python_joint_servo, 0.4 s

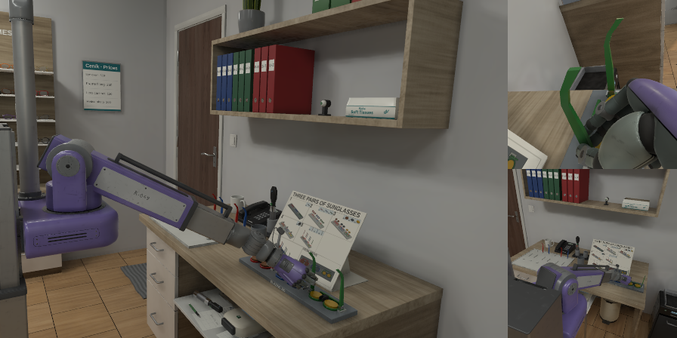R joints 17 63 117 -74 -25 154, 720 -272 67, 78 -1 -62, -4 -100 -4, 4, tips 16 36 122, 24 55 121, 6 56 123, -8 29 65, -16 31 56. Torso joints 706. Base. Camera -138 -1156 618, 56 81 -15, 83 -56 4
arm.servo_j([0.302, 1.099, 0.117, -1.286, -0.434, 2.687])
arm.gripper.move(0.004)
arm.move_thumb(0.016, 0.036, 0.122)
arm.move_index(0.024, 0.055, 0.121)
arm.move_middle(0.006, 0.056, 0.123)
arm.move_ring(-0.008, 0.029, 0.065)
arm.move_little(-0.016, 0.031, 0.056)
torso.move(0.706)
base.move(0.000, 0.000, 0.000)

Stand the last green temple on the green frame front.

arm.servo_j([0.312, 1.090, 0.103, -1.297, -0.420, 2.702])
arm.gripper.move(0.016)
arm.move_thumb(0.015, 0.030, 0.122)
arm.move_index(0.024, 0.063, 0.122)
arm.move_middle(0.006, 0.063, 0.123)
arm.move_ring(-0.008, 0.029, 0.067)
arm.move_little(-0.017, 0.031, 0.058)
